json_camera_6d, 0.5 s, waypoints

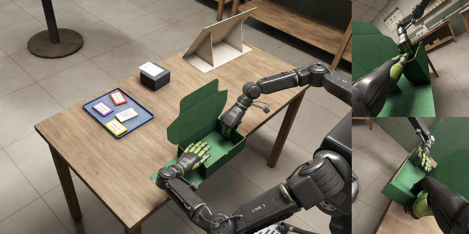R 238 79 1503, -10 72 69, -73 42 -54, 13, tips 13 21 124, 20 49 120, 5 50 118, -9 43 52, -21 42 51. L 93 213 1402, 35 38 85, -46 87 -19, 26, tips 49 -107 73, 27 -143 97, 4 -153 102, -17 -145 97, -40 -123 84. Base. Camera 1921, 5 -72 -69
{"right": {"position": [0.238, 0.079, 1.503], "rotation": [0.679, 0.553, -0.483, -0.728, 0.418, -0.543], "gripper": 0.013, "thumb": [0.013, 0.021, 0.124], "index": [0.020, 0.049, 0.120], "middle": [0.005, 0.050, 0.118], "ring": [-0.009, 0.043, 0.052], "little": [-0.021, 0.042, 0.051]}, "left": {"position": [0.093, 0.213, 1.402], "rotation": [0.813, 0.327, -0.483, -0.463, 0.865, -0.193], "gripper": 0.026, "thumb": [0.049, -0.107, 0.073], "index": [0.027, -0.143, 0.097], "middle": [0.004, -0.153, 0.102], "ring": [-0.017, -0.145, 0.097], "little": [-0.040, -0.123, 0.084]}, "base": [0.000, 0.000, 0.000]}

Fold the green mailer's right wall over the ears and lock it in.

{"right": {"position": [0.245, 0.088, 1.517], "rotation": [0.675, 0.535, -0.507, -0.735, 0.432, -0.523], "gripper": 0.009, "thumb": [0.013, 0.021, 0.124], "index": [0.020, 0.046, 0.118], "middle": [0.005, 0.046, 0.116], "ring": [-0.010, 0.043, 0.054], "little": [-0.021, 0.042, 0.051]}, "left": {"position": [0.094, 0.223, 1.411], "rotation": [0.811, 0.326, -0.486, -0.468, 0.860, -0.203], "gripper": 0.031, "thumb": [0.053, -0.101, 0.078], "index": [0.027, -0.143, 0.097], "middle": [0.004, -0.153, 0.102], "ring": [-0.017, -0.145, 0.097], "little": [-0.039, -0.123, 0.085]}, "base": [0.000, 0.000, 0.001]}
